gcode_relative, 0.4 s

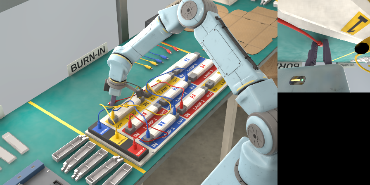R 667 -4 817, 18 16 -97, -61 79 2, 17. Base. Camera -180 797 1750, 53 -59 -61, -77 -64 -4

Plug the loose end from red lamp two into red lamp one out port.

G91 G1 X0.0 Y0.0 Z0.0 A0.0 B0.0 C0.0 S0.3
